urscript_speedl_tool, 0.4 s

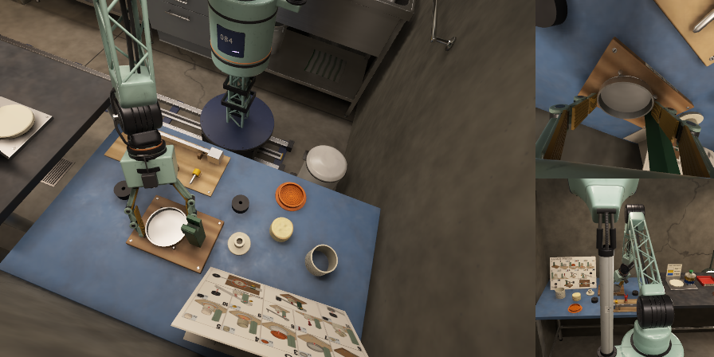R -200 792 238, 11 84 -53, 98 0 20, 128. Camera 830, 12 88 46, 99 -13 0

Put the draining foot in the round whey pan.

speedl(in_tool([-0.014, 0.005, -0.027, 0.00, 0.00, 0.00]), a=5)
rq_move(56)
